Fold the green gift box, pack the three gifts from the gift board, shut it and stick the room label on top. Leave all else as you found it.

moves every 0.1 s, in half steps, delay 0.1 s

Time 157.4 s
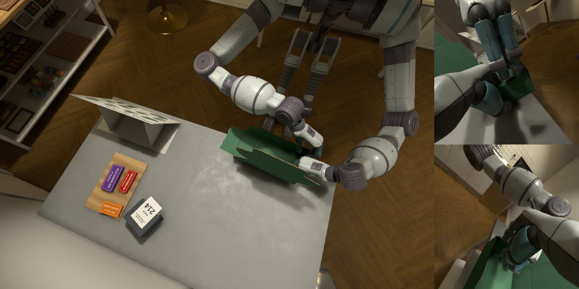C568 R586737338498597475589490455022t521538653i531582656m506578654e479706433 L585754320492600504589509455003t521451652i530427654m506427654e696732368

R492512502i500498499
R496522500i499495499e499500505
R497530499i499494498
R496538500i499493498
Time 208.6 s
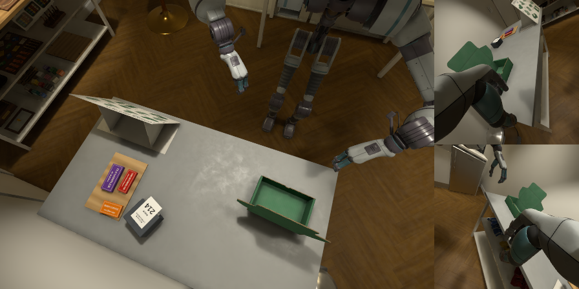C568 R514717415504600492540491409028t522534653i530582655m506582655e461643546 L626719322499600493596503527068t521487653i530398655m505398655e740715381

L575490560
L549494539502504499500
hold
hold
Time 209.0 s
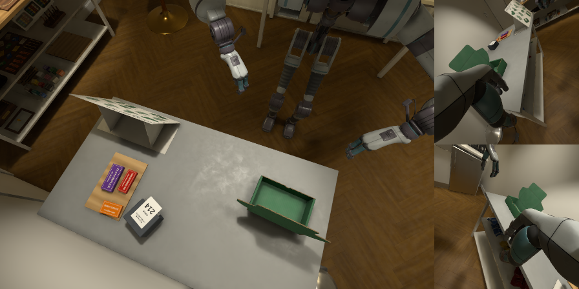C568 R515717415504600492540491409028t522534653i530582655m506582655e461643546 L636718331499600493597503524069t521487653i530398655m506398655e752709390

hold
hold
hold
L504500502
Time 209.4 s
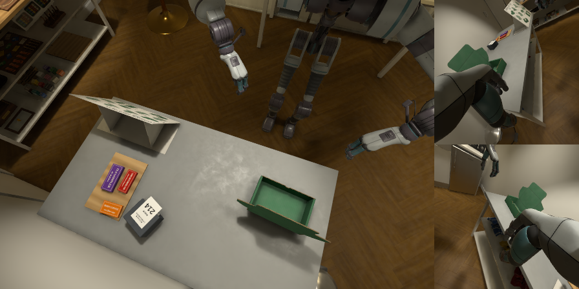C568 R514717415504600492540491409028t522534653i530582655m506582655e461643546 L636718330499600493597502524069t521487653i530398655m505398655e752709389

L504500502
hold
hold
hold
